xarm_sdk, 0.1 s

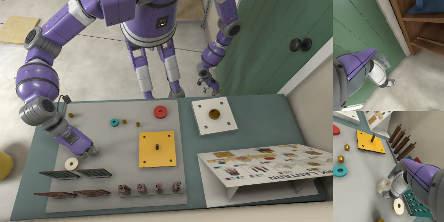R 380 -452 877, 0 0 -100, 89 46 0, 29, tips 15 17 124, 15 77 126, 6 43 74, -10 40 66. L 168 302 471, -5 -6 -100, -64 -77 8, 40, tips 15 -19 124, 21 -74 125, 4 -74 125, -12 -75 122. Base. Camera 682 -299 1572, -41 22 -89, 43 90 2
right.set_servo_cartesian([379.7, -451.7, 877.3, -179.8, 0.1, 117.7])
right.set_gripper_position(254)
right.move_thumb(15.0, 16.6, 124.2)
right.move_index(14.9, 77.2, 125.5)
right.move_middle(6.2, 43.4, 74.1)
right.move_ring(-9.7, 40.3, 65.9)
left.set_servo_cartesian([168.2, 302.2, 471.4, 175.3, 0.2, -39.6])
left.set_gripper_position(354)
left.move_thumb(15.2, -19.2, 124.1)
left.move_index(20.9, -73.8, 125.2)
left.move_middle(4.1, -74.4, 125.2)
left.move_ring(-12.4, -75.1, 121.7)
base.move(0.0, 0.0, 0.0)

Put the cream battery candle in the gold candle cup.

right.set_servo_cartesian([379.8, -451.7, 866.3, -179.8, 0.2, 117.6])
right.set_gripper_position(281)
right.move_thumb(15.2, 14.1, 124.2)
right.move_index(15.1, 79.2, 125.5)
right.move_middle(6.2, 43.9, 74.7)
right.move_ring(-10.2, 40.3, 66.4)
left.set_gripper_position(356)
left.move_thumb(15.4, -18.9, 124.2)
left.move_middle(4.1, -74.7, 125.4)
left.move_ring(-12.4, -75.0, 121.7)
base.move(0.0, 0.1, 0.0)
